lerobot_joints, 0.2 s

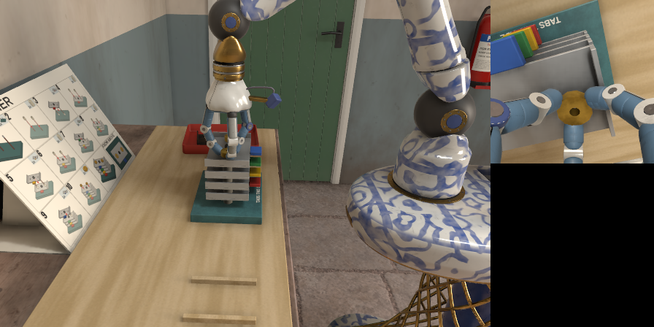R joints 2 18 10 103 -4 59 -35, 496 43 157, 1 0 -100, 72 69 1, 23, tips 0 -18 146, 18 10 146, -16 11 146. Torso joints 526. Base. Camera 440 758 487, 3 -89 -45, -100 -4 2
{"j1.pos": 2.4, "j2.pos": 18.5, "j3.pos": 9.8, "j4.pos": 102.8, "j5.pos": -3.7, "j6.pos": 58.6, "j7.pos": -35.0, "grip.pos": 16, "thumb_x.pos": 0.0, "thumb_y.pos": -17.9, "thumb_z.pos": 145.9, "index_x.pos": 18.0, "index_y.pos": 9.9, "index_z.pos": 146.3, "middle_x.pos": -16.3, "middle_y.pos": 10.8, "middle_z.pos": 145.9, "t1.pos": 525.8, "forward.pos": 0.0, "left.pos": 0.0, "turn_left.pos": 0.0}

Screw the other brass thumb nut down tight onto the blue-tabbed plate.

{"j1.pos": -1.7, "j2.pos": 18.2, "j3.pos": 4.9, "j4.pos": 102.9, "j5.pos": -2.0, "j6.pos": 58.6, "j7.pos": -7.8, "grip.pos": 5, "thumb_x.pos": 0.5, "thumb_y.pos": -6.4, "thumb_z.pos": 140.6, "index_x.pos": 1.2, "index_y.pos": 0.3, "index_z.pos": 137.3, "middle_x.pos": -2.6, "middle_y.pos": 2.1, "middle_z.pos": 138.5, "t1.pos": 525.9, "forward.pos": 0.1, "left.pos": 0.1, "turn_left.pos": 0.0}
